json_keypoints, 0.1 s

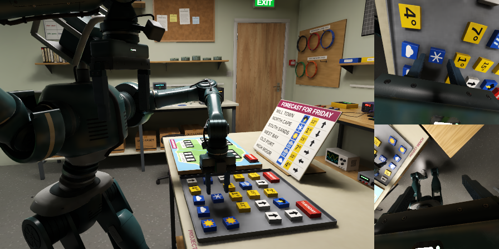R 358 -213 366, 0 0 -100, 0 -100 0, 110. L 439 126 45, 1 0 -100, 85 53 0, 50. Base. Camera 648 -583 433, -40 89 -22, 92 40 -2
{"right": {"points": [357.9, -213.5, 485.7, 357.9, -148.5, 365.7, 357.9, -278.5, 365.7]}, "left": {"points": [438.1, 126.4, 164.9, 468.4, 144.8, 45.1, 409.2, 107.6, 44.8]}, "base": [0.0, 0.0, 0.000]}

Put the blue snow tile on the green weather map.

{"right": {"points": [358.0, -213.5, 485.7, 358.0, -148.4, 365.7, 358.0, -278.4, 365.7]}, "left": {"points": [437.1, 125.7, 153.9, 468.1, 145.0, 34.4, 409.2, 107.3, 33.5]}}
